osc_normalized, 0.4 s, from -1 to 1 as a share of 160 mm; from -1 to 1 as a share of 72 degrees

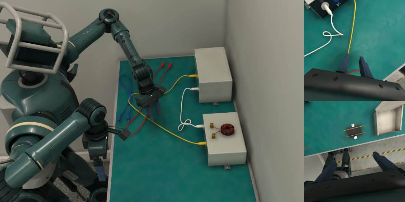R 281 -308 357, 0 0 -100, 0 -100 0, 110. L 430 163 93, 20 -23 -95, -76 -65 -1, 30. Base. Camera 491 -1168 1344, -4 75 -66, 100 -1 -8

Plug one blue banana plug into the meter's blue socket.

[0.000, 0.000, 0.000, 0.000, 0.000, 0.000, -1.00, -0.522, 0.393, -0.094, -0.023, -0.011, -0.337, 0.45, 0.000, 0.000, 0.000]
